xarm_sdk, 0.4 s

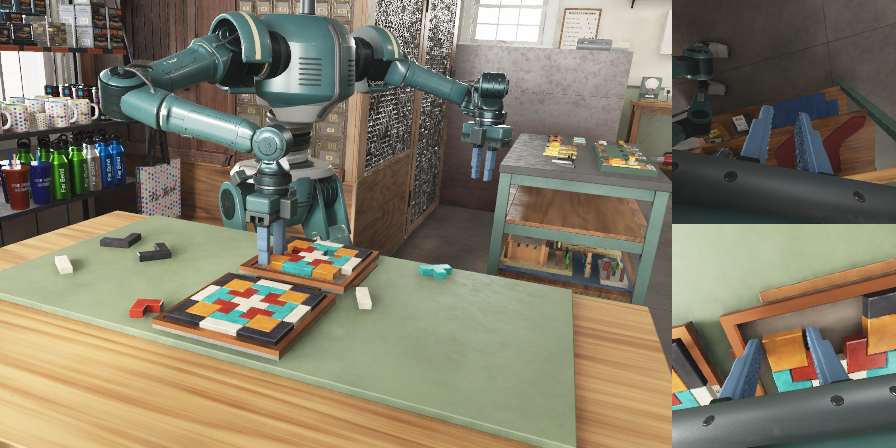R 391 -341 40, 1 1 -100, -46 89 0, 46. L 433 239 144, 0 1 -100, 100 0 0, 24. Base. Camera 1211 -902 403, -72 63 -29, 65 76 5
right.set_servo_cartesian([390.7, -340.9, 39.7, 179.9, 0.4, -152.5])
right.set_gripper_position(354)
left.set_servo_cartesian([432.7, 238.6, 144.2, 179.8, -0.4, 90.1])
left.set_gripper_position(184)
base.move(0.0, 0.0, 0.0)

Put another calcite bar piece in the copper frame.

right.set_servo_cartesian([390.5, -341.2, 43.0, 179.9, 0.5, -152.5])
right.set_gripper_position(416)
left.set_servo_cartesian([432.6, 238.6, 144.1, 179.8, -0.4, 90.1])
base.move(0.1, -0.1, 0.0)
